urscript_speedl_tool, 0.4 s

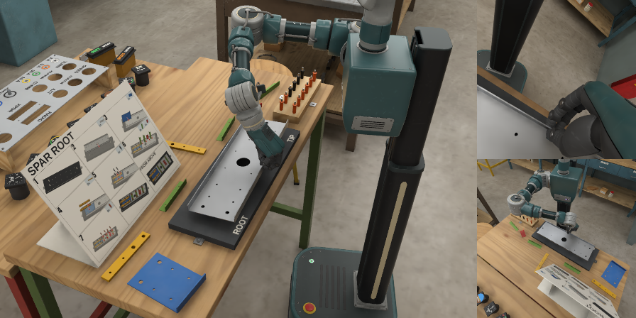R 70 940 1101, -18 98 10, 89 20 -40, 0, tips 15 42 123, 24 52 125, 6 53 125, -10 43 56, -22 42 50. Base. Camera 1013, 0 64 77, 100 0 0

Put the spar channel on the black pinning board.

speedl(in_tool([-0.002, 0.003, 0.005, 0.00, -0.01, -0.02]), a=5)
rq_move(255)
set_thumb([0.000, 0.000, 0.000])
set_index([0.000, 0.000, 0.000])
set_middle([0.000, 0.000, 0.000])
set_ring([0.000, 0.000, 0.000])
set_little([0.000, 0.000, 0.000])
set_base([0.000, 0.000, 0.000])
